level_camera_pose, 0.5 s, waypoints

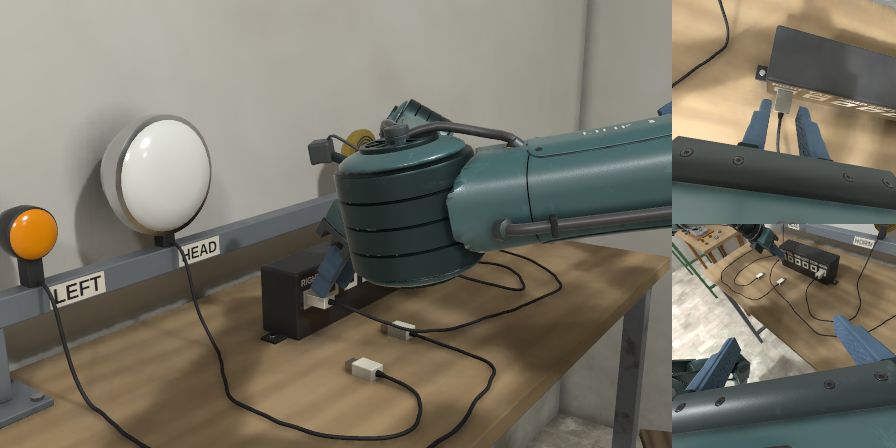R 464 117 945, -84 50 -22, -26 -2 96, 110. L -7 284 815, -42 85 32, 61 0 80, 30. Camera 361, 0 26 97, 100 1 0
R616529486416550478474498596110 L498571454458585532561500580030

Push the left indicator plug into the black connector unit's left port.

L519572450460585533562499579036
